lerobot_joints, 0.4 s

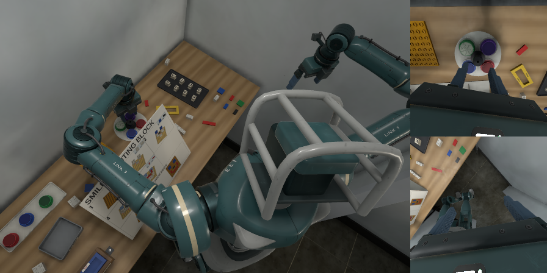R joints -2 120 21 116 125 -92 33, 335 -345 382, 0 0 -100, 0 -100 0, 110. L joints 93 36 -116 74 -80 68 -124, 550 249 94, -1 0 -100, 36 -93 0, 46. Torso joints 431. Base. Camera -20 289 1061, 35 -29 -89, -37 -92 15
{"right_j1.pos": -1.8, "right_j2.pos": 120.3, "right_j3.pos": 21.1, "right_j4.pos": 115.9, "right_j5.pos": 125.2, "right_j6.pos": -91.8, "right_j7.pos": 32.6, "right_grip.pos": 100, "left_j1.pos": 93.1, "left_j2.pos": 35.8, "left_j3.pos": -115.8, "left_j4.pos": 73.6, "left_j5.pos": -79.9, "left_j6.pos": 68.0, "left_j7.pos": -123.6, "left_grip.pos": 42, "t1.pos": 431.4, "forward.pos": 0.0, "left.pos": 0.0, "turn_left.pos": 0.0}

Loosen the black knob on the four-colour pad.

{"right_j1.pos": -1.8, "right_j2.pos": 120.3, "right_j3.pos": 21.1, "right_j4.pos": 115.9, "right_j5.pos": 125.2, "right_j6.pos": -91.9, "right_j7.pos": 32.7, "right_grip.pos": 100, "left_j1.pos": 89.3, "left_j2.pos": 34.7, "left_j3.pos": -116.1, "left_j4.pos": 71.2, "left_j5.pos": -81.0, "left_j6.pos": 64.9, "left_j7.pos": -124.2, "left_grip.pos": 42, "t1.pos": 431.4, "forward.pos": 0.0, "left.pos": 0.0, "turn_left.pos": 0.0}
